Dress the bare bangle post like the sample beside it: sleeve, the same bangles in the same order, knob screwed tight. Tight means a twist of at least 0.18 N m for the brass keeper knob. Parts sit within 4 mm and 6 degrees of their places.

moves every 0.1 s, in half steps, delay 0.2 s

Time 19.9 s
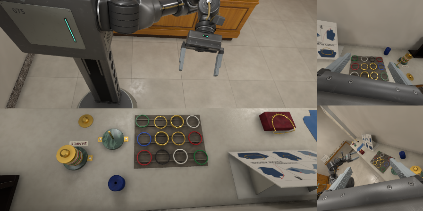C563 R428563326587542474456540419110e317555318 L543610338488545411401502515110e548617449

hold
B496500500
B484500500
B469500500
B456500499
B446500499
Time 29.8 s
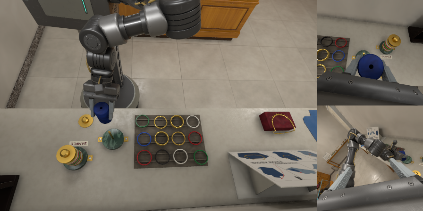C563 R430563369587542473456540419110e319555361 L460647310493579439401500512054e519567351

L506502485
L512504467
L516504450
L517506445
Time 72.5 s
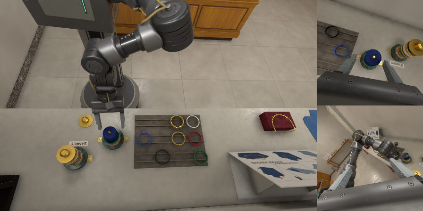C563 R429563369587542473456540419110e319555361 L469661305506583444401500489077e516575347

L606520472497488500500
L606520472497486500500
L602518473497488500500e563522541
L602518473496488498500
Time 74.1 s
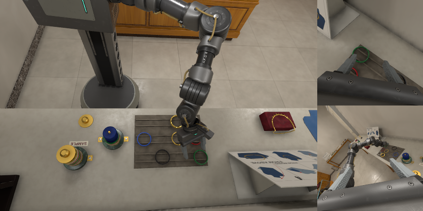C563 R430563369587542473456540419110e319555361 L556676284529578445411500454077e555593374

L520506496499498498500
L508502501
hold
L500500500
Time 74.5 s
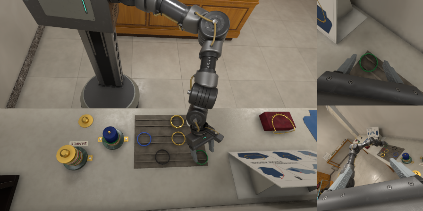C563 R430563369587542473456540419110e319555361 L564679282531578445413500451077e556597375

hold
L500500500
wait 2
L501518494
L502536490
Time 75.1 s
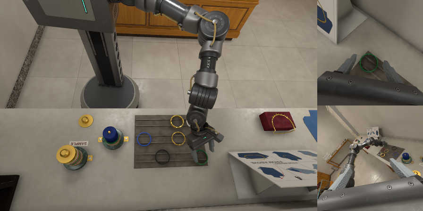C563 R430563369587542473456540419110e319555361 L564679282531578445413500451077e556597375

L501542492
L499532496
L500520500
L501512502
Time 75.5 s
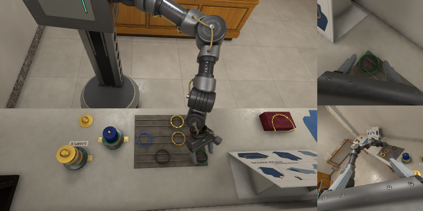C563 R430563369587542473456540419110e319555361 L565685281531578445413500451077e554600372

hold
hold
L498500501500500500485
hold
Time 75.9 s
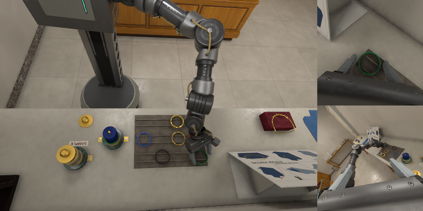C563 R430563369587542473456539419110e319555361 L565688281531578445413500451077e553602372

hold
hold
L500496500
L493480501
L481458502500502500500
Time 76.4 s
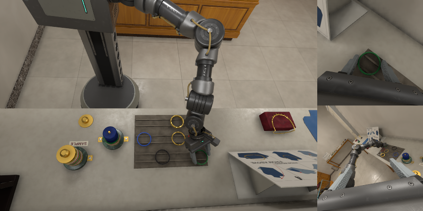C563 R430563369587542473456540419110e319555361 L565688281531578445413500451065e553602372

L455442509500506500500
L432438515500510500500
L417436516500512500500
L415436516501512502500e498462501
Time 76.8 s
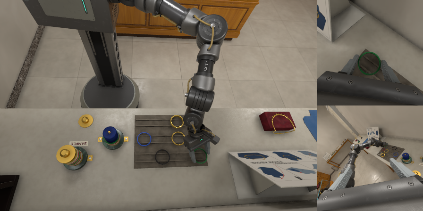C563 R430563368587542473456540419110e319555361 L560681281530578444412500453065e555598374

L410438517501512502500e492460494
L407442517500512500500
L402450519500512500500
L397460520502512499500
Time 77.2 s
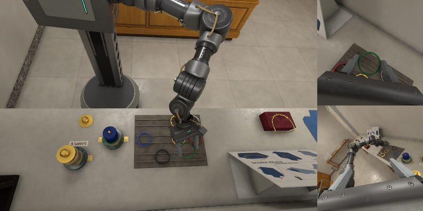C563 R430563369587542473456540419110e319555361 L543668285525578442408500460065e555591375

L394474520502512499500
L392484520500514500500e461476462
L393496521501514502500
L391502522501512502500
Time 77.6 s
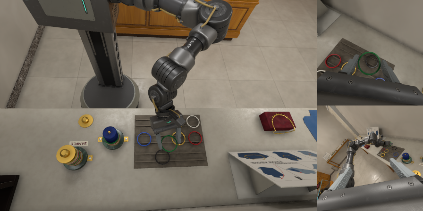C563 R430563369587542473456540419110e319555361 L522659289520577440405500469065e550585370

L393504521500512500500
L392504520500512500500
L390504521500512500500e427484449
L393504521500512500500e421482451
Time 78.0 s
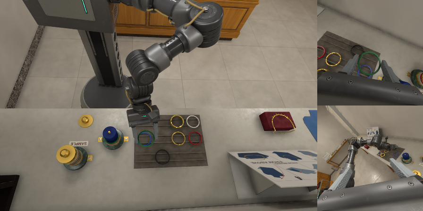C563 R430563369587542473456540419110e319555361 L499659293514577438403500477065e540582360

L396504521502512499500
L406504521503510500500
L429502515501508502500e436482475
L454502510500506500500e453472487
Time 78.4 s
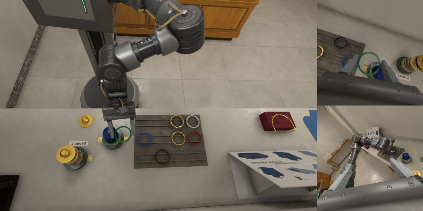C563 R430563369587542473456540419110e319554361 L476660297509578437401500486065e524579350

L477500506e472478495
L490498503
hold
hold
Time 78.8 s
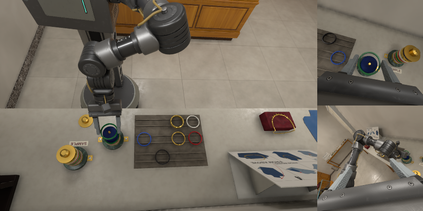C563 R430563369587542473456540419110e319555361 L465660299506578437400500490065e513575346

hold
L498508501
L498516501
L498526501
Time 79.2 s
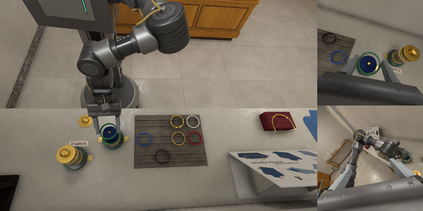C563 R430563369587542473456540419110e319555361 L465660299506578438400500490065e513575346

L500536500
L500556500
L500572500
L501556502
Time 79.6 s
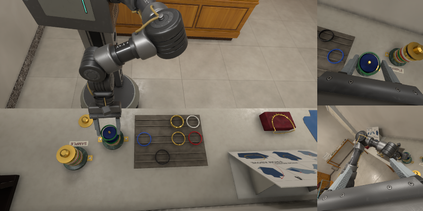C563 R430563369587542473456540419110e319555361 L465666299506578438400500490065e512579345

L501526502498500501517
L500508500
hold
hold
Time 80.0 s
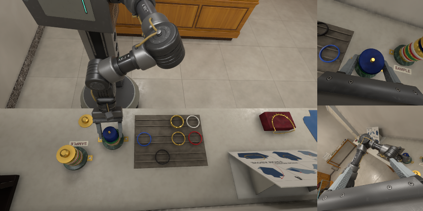C563 R430563368587542473456540419110e319555361 L465676299506578437400500490076e512587343

hold
hold
L499488524
L497476549
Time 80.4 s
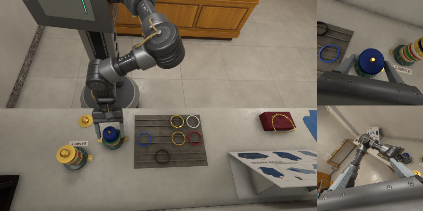C563 R430563369587542473456540419110e319555361 L465676299506578437400500490082e512588343

L496464573e469454497
L506462583502500499495e454426501
L547472554502490499500e495438512
L592490514502478499500e556476524
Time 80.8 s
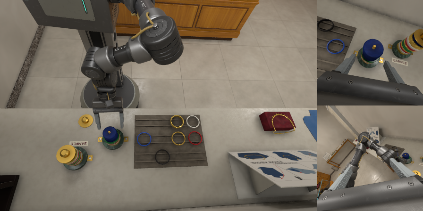C563 R430563369587542473456540419110e319555361 L464671310505577437400499491082e509583343

L615506485503474500500e595508533
L620512473503476500500e608516543
L619512472501476502500e603516550
L614510471500476500500
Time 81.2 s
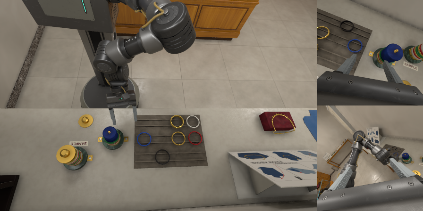C563 R430563369587542473456540419110e319555361 L482669313514578439403500477077e517576347

L609508472502476499500e587530552
L612510472503478500500e581538555
L616512471501478502500
L616514474500476500500e559534550
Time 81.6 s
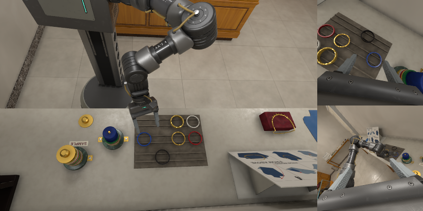C563 R429563369587542473456540419110e319555361 L506671307524579444408500460077e537581358

L607518482500476500500e548540543
L598526489500478500500e538534536
L574526496500484500500
L550520500500490500500
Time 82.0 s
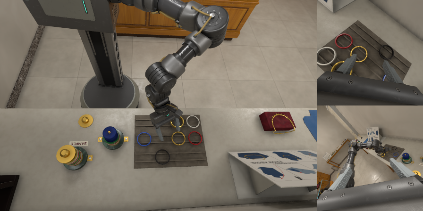C563 R430563369587542473456539419110e319555361 L530675303533580449416500445077e550589369

L524510501
L510504502499498498500
hold
hold
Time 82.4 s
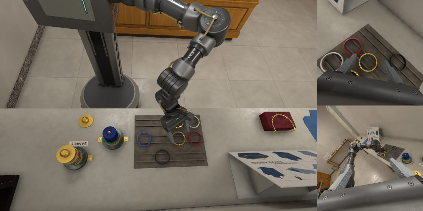C563 R430563369587542473456540419110e319555361 L540679303536580452420500440077e554592373

L499500498
hold
hold
hold
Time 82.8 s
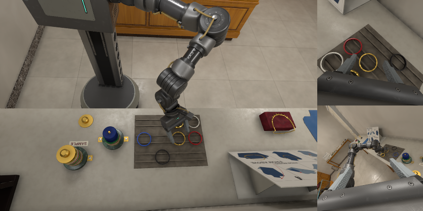C563 R430563369587542473456540419110e319555361 L540679303536579451420500440077e554593373

L503518497
L505536493
L505540493
L502532496
L500522500
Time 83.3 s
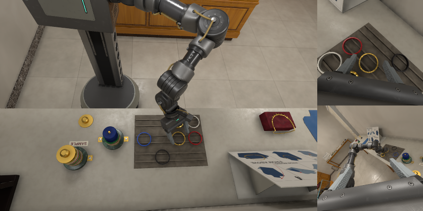C563 R430563369587542473456540419110e319555361 L540683302536579451420500440077e554595372

L498512501
L498504501
hold
L500500500500500500485
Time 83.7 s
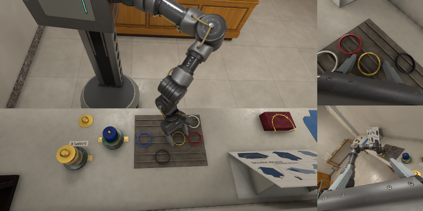C563 R430563369587542473456540419110e319555361 L541688301536579451420500440077e553597371

hold
hold
L497502500501502502500
hold
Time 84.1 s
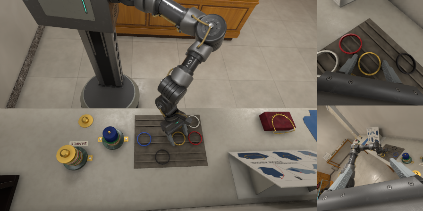C563 R430563369587542473456540419110e319555361 L541688302537579452421500439068e553597371

hold
L497500500
L493482501500504500506
L484460500500508500500
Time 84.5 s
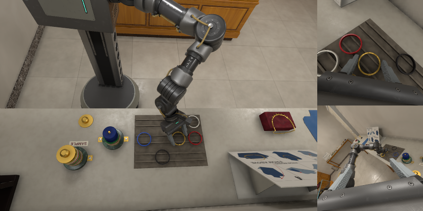C563 R430563369587542473456540419110e319555361 L541688302537580452421500439066e553597371

L463440499500510500500e496464498
L439430498500514500500
L425424497500518500500
L419426497500520500500
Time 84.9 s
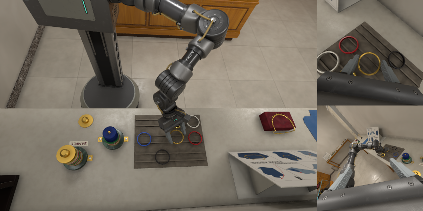C563 R430563369587542473456539419110e319555361 L535679301534580450417500444064e553594371

L414434496500520500500
L408442498500522500500e463460471
L403456499500522500500e452462464
L397468497500522500500e446468459
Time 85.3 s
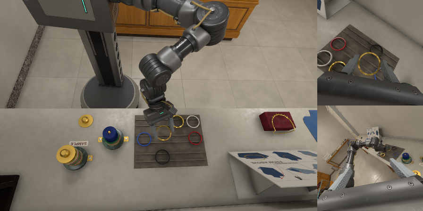C563 R430563369587542473456540419110e319555361 L518664301526580445410500456064e549585368

L394486497500520500500e439480454
L389496498500520500500e435488453
L389504498501520502500e431492454
L392504498501520502500
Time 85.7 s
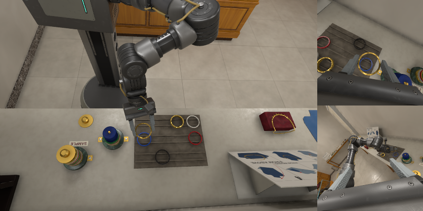C563 R430563369587542473456540419110e319555361 L496659300518579442404500471064e538578359

L398504499500520500500
L406504500500518500500
L428504500500514500500
L453502500500508500500
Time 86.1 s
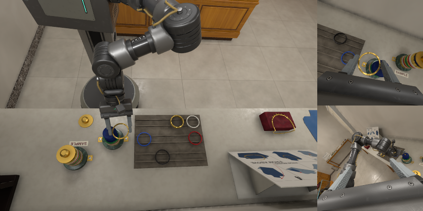C563 R430563369587542473456540419110e319555361 L474660299509580440401500485064e523577350

L477502501500504500500
L490500500
hold
hold
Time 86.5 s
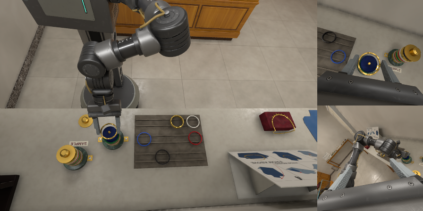C563 R430563369587542473456540419110e319555361 L465660299506580440400500490064e515578346

hold
L500506500
L500516500
L498526501
L500534500
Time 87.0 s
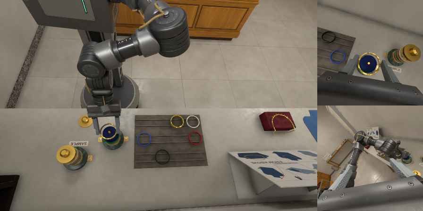C563 R430563369587542473456540419110e319555361 L465661299506580440400500490064e514578346

L500552500e499536493
L500562500e496538493
L498548501
L500524500500502500518
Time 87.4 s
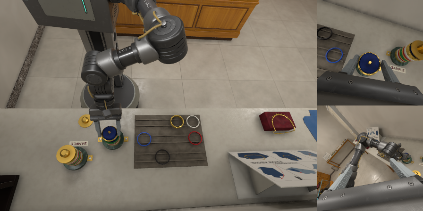C563 R430563369587542473456540419110e319555361 L465670299506580440400500490064e514583344

L500506500
hold
hold
hold
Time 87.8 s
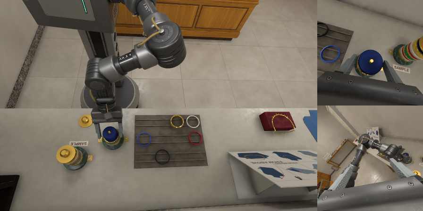C563 R430563369587542473456540419110e319555361 L464675299506580440400500491082e513588343

hold
hold
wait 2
L499490521
L496478545
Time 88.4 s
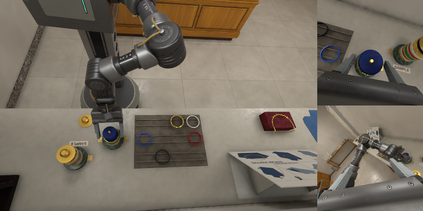C563 R430563369587542473456540419110e319555361 L465675299506580440400500491082e513588343

L495466572e470446499
L504462583500498500495e457424502
L541472559500492500500e500442513
L583488525500488500500e557474528
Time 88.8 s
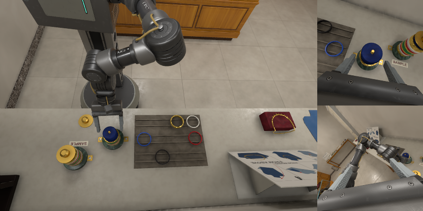C563 R430563368587542473456540419110e319555361 L464671307505580440400500491082e511583343

L610502498500484500500e600504539
L617510484500484500500e609520547
L613512479500484500500e607524554
L611510478499484498500e602524561
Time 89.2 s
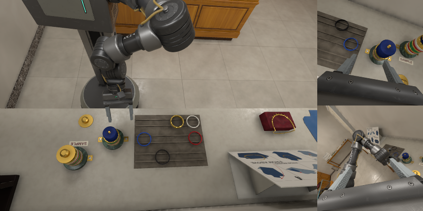C563 R429563369587542473456540419110e319555361 L478667315510579440401500484077e520576348

L607508479499484498500e598538565
L610508479500486500500e594548570
L613510479500486500500e580540569
L616512480500484500500e565528566
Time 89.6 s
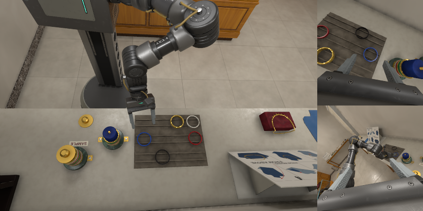C563 R429563369587542473456540419110e319555361 L501670311517579441404500472077e541582361

L610510479498484501500e553520560
L607508479497484500500
L607508482499486498500
L608514483499486498500
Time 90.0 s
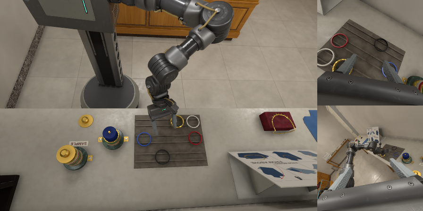C563 R430563369587542473456540419110e319555361 L525672306523580444408500462077e556589376

L603522490500486500500
L594528498500486500500
L571522501497490500500
L548516502497492500500
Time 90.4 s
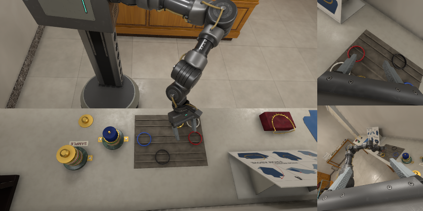C563 R430563369587542473456540419110e319555361 L548675303529579446412500452077e562593385

L525508502
hold
hold
L500500500
